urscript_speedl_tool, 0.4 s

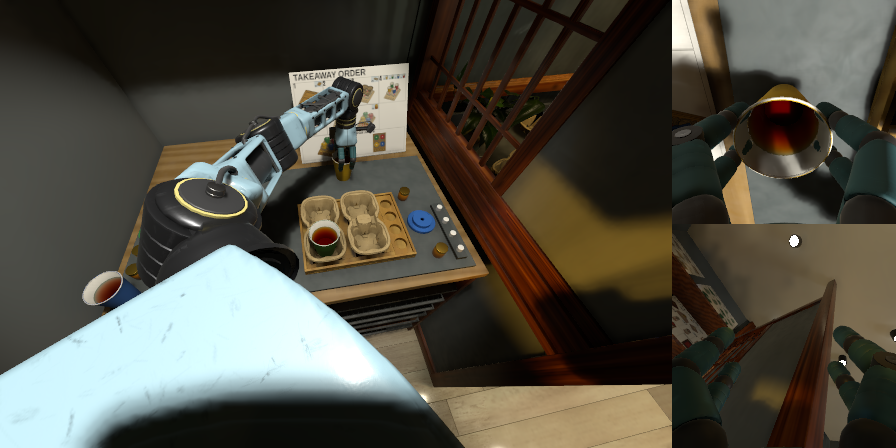R 389 68 -52, -13 -94 32, 62 -33 -71, 85, tips 18 -50 131, 19 50 131, -19 50 131, -19 -50 131. L 28 539 642, 0 100 0, 15 1 -99, 55, tips 19 34 131, 19 -37 131, -19 -39 131, -19 37 131. Base. Head 51 55. Camera 1478, 0 82 57, 100 0 0

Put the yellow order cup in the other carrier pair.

speedl(in_tool([0.000, 0.000, 0.000, 0.00, 0.00, 0.00]), a=5) # right
rq_move(61) # right
set_thumb([0.000, 0.000, 0.000]) # right
set_index([0.000, 0.000, 0.000]) # right
set_middle([0.000, 0.000, 0.000]) # right
set_ring([0.000, 0.000, 0.000]) # right
speedl(in_tool([0.003, 0.054, -0.127, 0.00, 0.00, 0.00]), a=5) # left
rq_move(164) # left
set_thumb([0.000, 0.000, 0.000]) # left
set_index([0.000, 0.000, 0.000]) # left
set_middle([0.000, 0.000, 0.000]) # left
set_ring([0.000, 0.000, 0.000]) # left
set_base([0.000, 0.000, 0.000])
set_head([0.00, 0.00])
